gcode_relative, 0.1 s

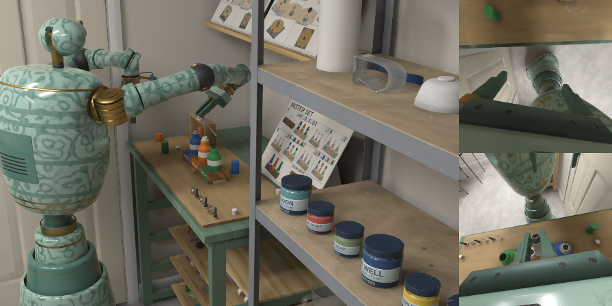R 475 -298 233, -66 42 -62, 54 84 0, 18. L 327 -94 231, 0 0 -100, -76 -64 0, 110. Base. Camera -1301 -1531 873, 80 49 -35, 53 -85 0

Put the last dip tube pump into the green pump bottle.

T1 G91 G1 X-6.9 Y-7.6 Z3.7 A2.3 B2.3 C-8.2 S12.3
